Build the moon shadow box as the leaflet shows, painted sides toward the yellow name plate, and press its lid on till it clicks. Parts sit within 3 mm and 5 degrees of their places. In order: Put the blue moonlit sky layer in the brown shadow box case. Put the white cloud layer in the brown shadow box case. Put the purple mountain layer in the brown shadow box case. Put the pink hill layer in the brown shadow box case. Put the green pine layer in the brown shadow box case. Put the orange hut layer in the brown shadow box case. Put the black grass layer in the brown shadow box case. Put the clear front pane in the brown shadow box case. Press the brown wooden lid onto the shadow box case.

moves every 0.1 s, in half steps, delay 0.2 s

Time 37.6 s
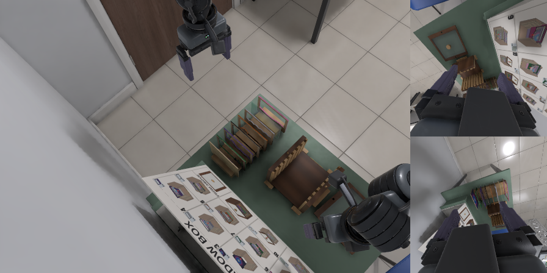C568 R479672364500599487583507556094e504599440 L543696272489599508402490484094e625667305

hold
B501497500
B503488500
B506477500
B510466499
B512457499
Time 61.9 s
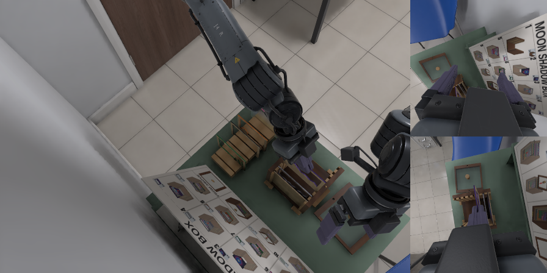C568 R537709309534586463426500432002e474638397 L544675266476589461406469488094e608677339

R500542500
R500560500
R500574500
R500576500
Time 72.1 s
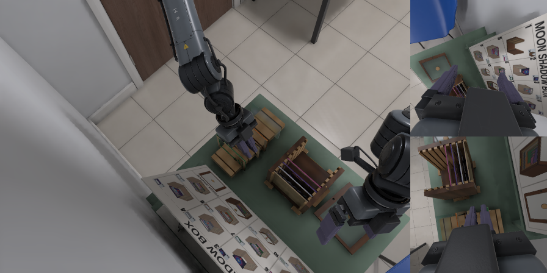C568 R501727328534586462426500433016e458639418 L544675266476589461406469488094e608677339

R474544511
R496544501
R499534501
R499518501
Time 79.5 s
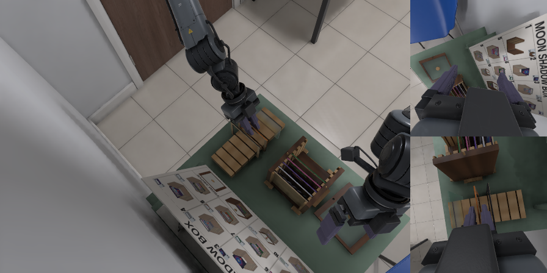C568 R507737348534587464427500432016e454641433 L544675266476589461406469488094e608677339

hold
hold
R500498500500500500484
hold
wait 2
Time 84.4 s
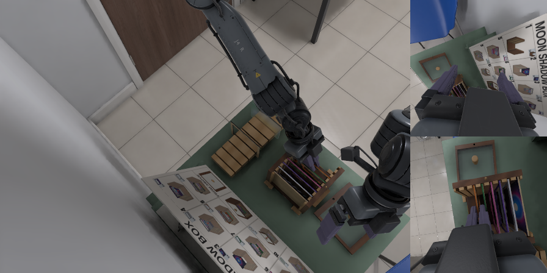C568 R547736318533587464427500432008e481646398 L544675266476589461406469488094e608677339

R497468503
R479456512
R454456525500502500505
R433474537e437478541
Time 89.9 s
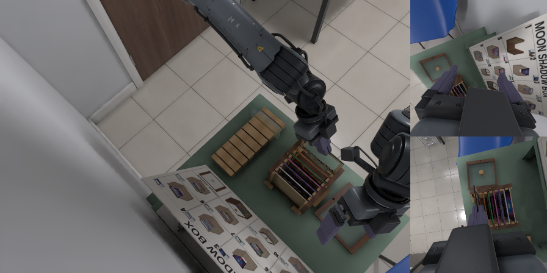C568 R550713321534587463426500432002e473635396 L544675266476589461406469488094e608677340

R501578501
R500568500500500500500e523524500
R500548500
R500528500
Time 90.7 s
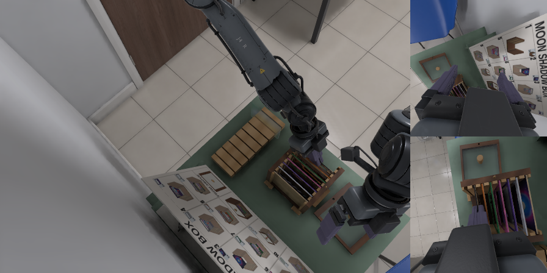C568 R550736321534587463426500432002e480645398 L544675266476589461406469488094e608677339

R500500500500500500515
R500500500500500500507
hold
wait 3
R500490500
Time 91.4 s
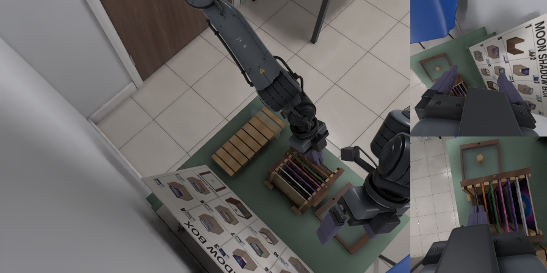C568 R550736321534587463426500432008e480645398 L544675266476589461406469488094e608677339

R500476500
R491464508
R477456525501500501500
R458464546501500501505e444476531
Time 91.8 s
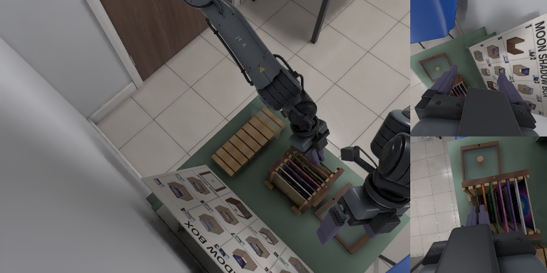C568 R550733321534587463426500432008e479644398 L544675266476589461406469488094e608677339

R446484563e437482550
R439498572503500500504
R438502577
R436500575
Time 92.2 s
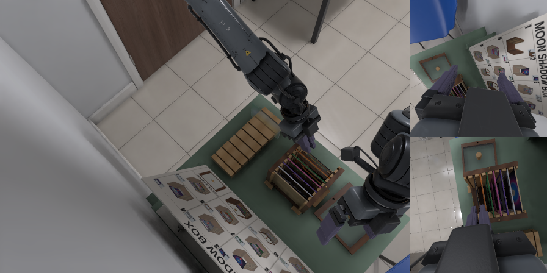C568 R542726330533587464426500433008e468640405 L544675266476589461406469488094e608677340

R435502574e448482575
R438506571500500500504e455480571
R442512567e465484570
R458524551
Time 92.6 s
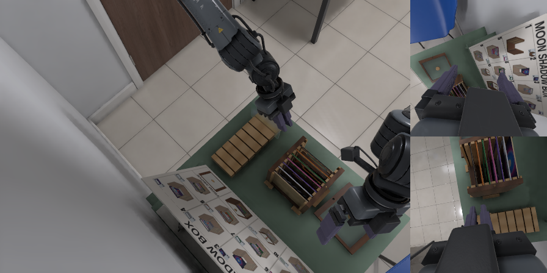C568 R527726347533588465426500433012e455637421 L544675266476589462406469488094e608677340

R478536526
R494542508
R500536500
R500524500
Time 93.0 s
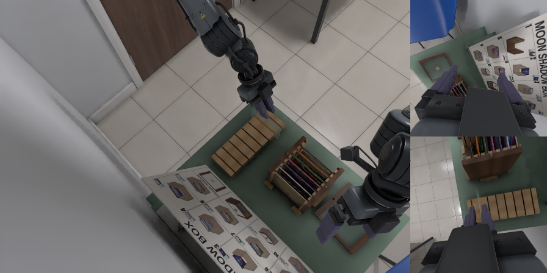C568 R518732358533588465426500433016e450636433 L544675266476589462406469488094e608677340

hold
R500502500
hold
hold
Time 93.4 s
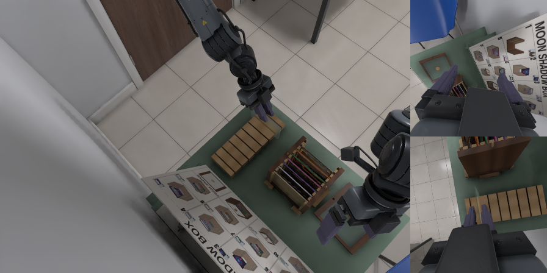C568 R518737358533588465426500433016e452639433 L544675266476589461406469488094e608677339

R500500500501500501484
hold
R500500500500500500500
hold
hold
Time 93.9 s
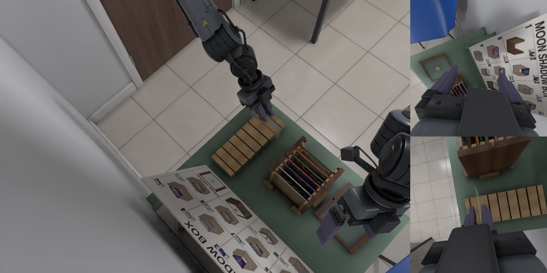C568 R518737358532588465426500433016e452639432 L544675266476589461406469488094e608677339

hold
R500490500
R500472500
R500448500
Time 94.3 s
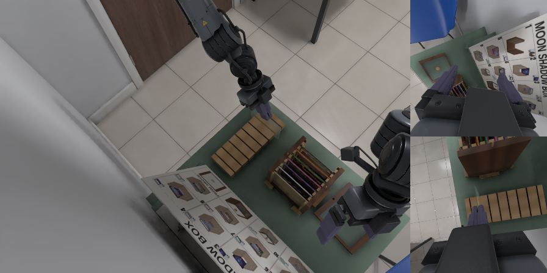C568 R518737358532588465426500433002e452639433 L544675266476589461406469488094e608677339

R500422500e477460502
R503406497e476450495
R507400490e479450487
R525414474e494464465
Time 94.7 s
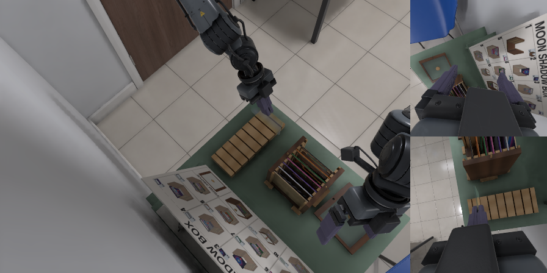C568 R518726358532588465426500433002e449633434 L544675266476589461406469488094e608677340

R550442452e514482431
R569468434e533498410
R575488428e547512408
R575498428e556514411
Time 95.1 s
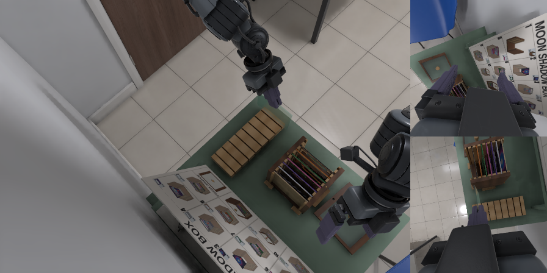C568 R524708352532588465426500433002e448626425 L544675266476589461406469488094e608677339

R576500427e561512414
R575500428e565510421
R571500432e566508431
R556504446e556508449
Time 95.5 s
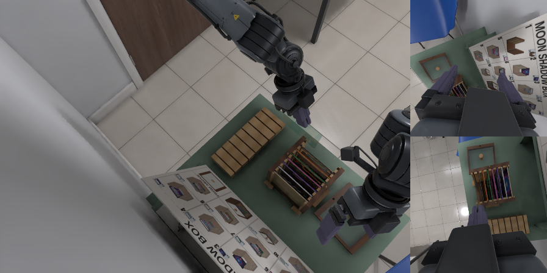C568 R540707336532588465426500432002e460628405 L544675266476589461406469488094e608677339

R532512467e535510472
R513514485e517508489
R504508496
hold
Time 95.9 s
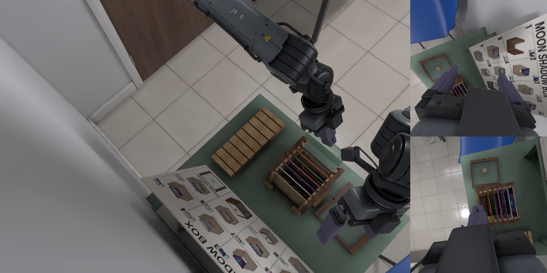C568 R553708324532588465426500433002e472630393 L544675266476589461406469488094e608677339

hold
hold
R500512500
R500524500499500499500
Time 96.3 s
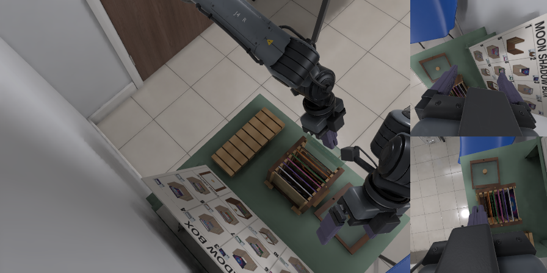C568 R553709324532588465426500433002e473631393 L544675266476589461406469488094e608677339

R500532500
R499540501
R500558500
R500574500e521530505
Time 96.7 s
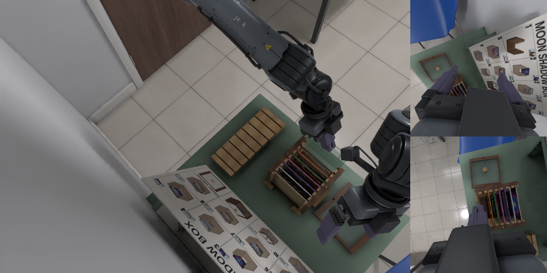C568 R553715324533588465426500433002e474633394 L544675266476589461406469488094e608677339

R500576500499500501500e523528503
R500568500e523528503
R500548500
R500528500
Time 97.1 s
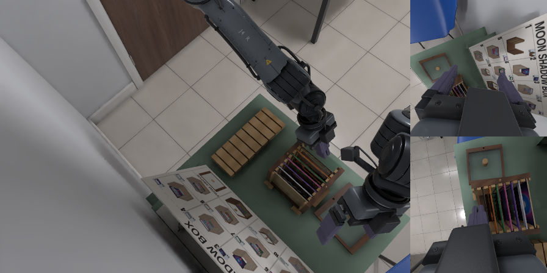C568 R553730324533588464426500432002e478639395 L544675266476589461406469488094e608677339

R499514499
hold
hold
hold
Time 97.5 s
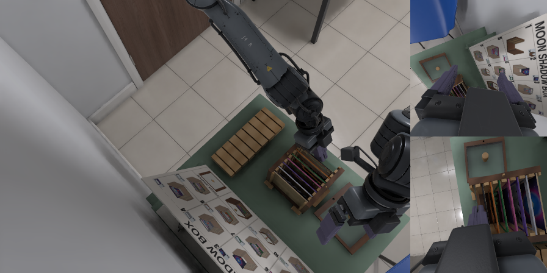C568 R553736324532588465426500432002e481643396 L544675266476589461406469488094e608677339

R499500501500500500514
R499500501500500500507
hold
hold
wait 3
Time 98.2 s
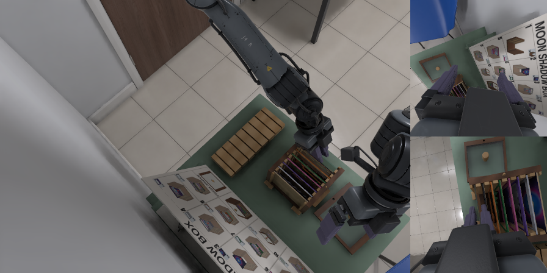C568 R553736324533588465427500432016e481643396 L544675266476589461406469488094e608677339

hold
R501492499 L504508501500502500497
R501476499 L511520506500504497500
R487460504500500500504 L522538515497508494489
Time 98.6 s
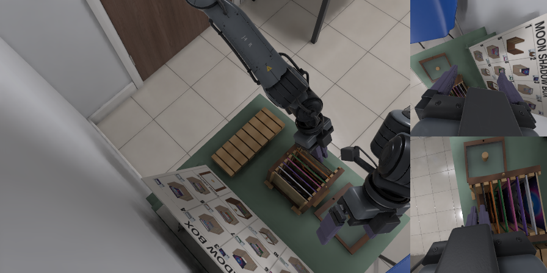C568 R553736324532588465426500432008e481643396 L544675266476589461406469488094e608677339

R464450515 L532556522493512490500
R440458524500500500513e440468527 L538572528493514487487
R420474529e434468541 L543580528495516486500
R407484533501500499509e435472551 L546582528493518487492
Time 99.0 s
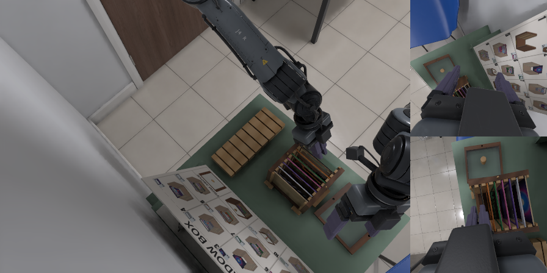C568 R550728325532588464426500432008e475639397 L549683268477589461404473495083e613679347

R403488535e438474557 L546582531493518487500
R407490533500500500507e445476555 L546584531495516486491
R416490531e451474553 L546582528492516486500
R430490525500500500503 L546582528492518486492
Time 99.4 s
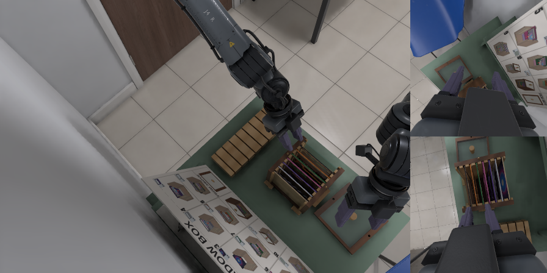C568 R530723332532588464426500433030e461633408 L558701275481589459402483509067e620679366

R450494517 L546582528493518487500
R472496508 L541584525495514489496
R489498503 L532590519496510490500
L522590512496508493500
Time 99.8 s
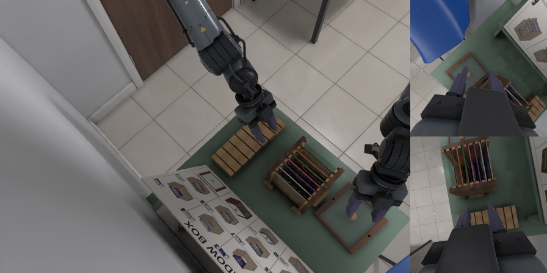C568 R515721338532588464426500433040e452628417 L568720281485589457403495522049e623676382

L510586507
L501570504
L500548500
L499528499
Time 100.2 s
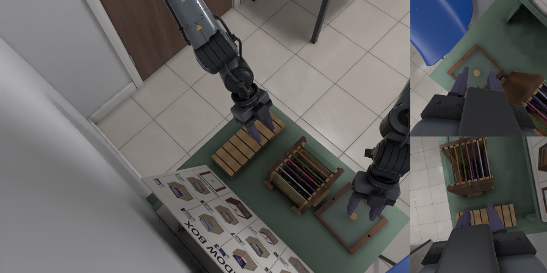C568 R513721338532588464426500433040e452628418 L573740284487589456404500528045e624675386

hold
hold
hold
hold
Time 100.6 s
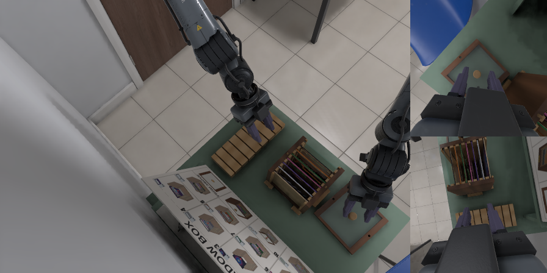C568 R513721338532588464426500433040e452628418 L573747284487589455404500528045e623675385

L503510500500500500497
L503522500500500500493
L500530500
L499534499500500500491
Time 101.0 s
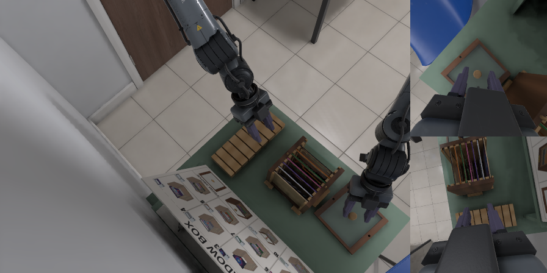C568 R513721338532588464426500433040e452628418 L574749284487589456404500528045e623675385

L499530499
L500522500
hold
L500504500
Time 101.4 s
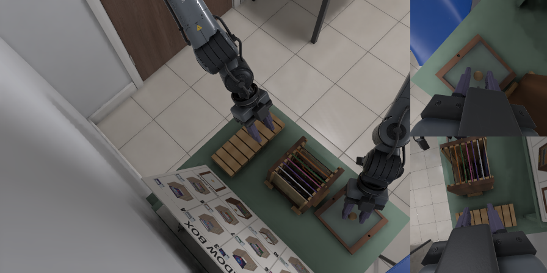C568 R513721338532588464426500433040e452628418 L573755284487589456404500528036e621676384

hold
hold
L501500501500500500464
hold
L500500500
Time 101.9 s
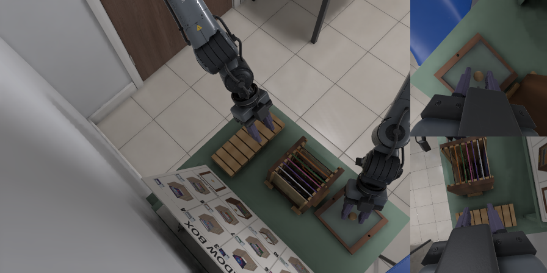C568 R513721338532588464426500433040e452628418 L573756284487589455404500528036e621676383

hold
hold
hold
L500496500
